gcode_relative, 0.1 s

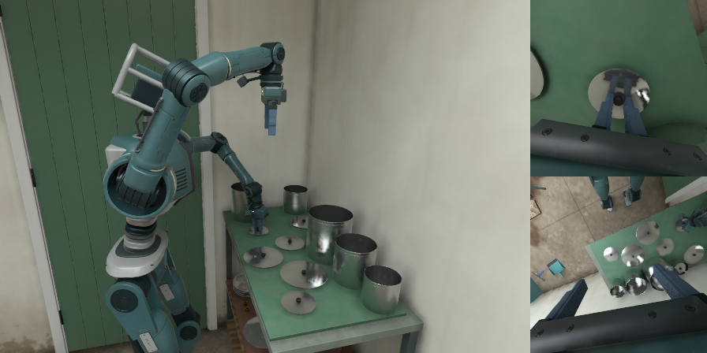R 406 -90 1385, 0 0 -100, 0 100 0, 110. L 409 357 834, 12 14 -98, -77 64 -1, 18. Base. Camera 302 -1064 1536, 9 95 -30, 100 -9 2

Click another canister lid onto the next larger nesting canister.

T2 G91 G1 X0.0 Y0.0 Z0.0 A0.0 B0.0 C0.0 S0.3
